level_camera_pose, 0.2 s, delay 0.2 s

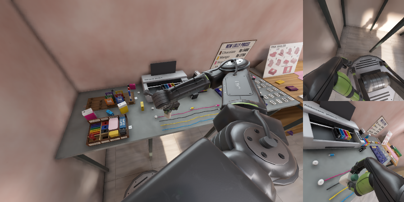R 102 503 375, 4 100 -1, 63 -2 77, 20, tips 15 30 124, 23 64 125, 6 65 125, -10 43 56, -22 42 51. L -206 787 -106, 67 74 -4, 53 -52 -67, 96, tips 15 12 123, 21 -106 124, 4 -106 125, -13 -107 122, -28 -104 102. Base. Head -33 48. Camera 1419, 0 74 67, 100 0 0
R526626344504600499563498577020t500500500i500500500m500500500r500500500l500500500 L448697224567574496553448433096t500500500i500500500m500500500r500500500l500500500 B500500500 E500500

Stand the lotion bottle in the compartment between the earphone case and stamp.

R501623340510600499545497589004t502522493i499488497m500490496l501499500 L449697224
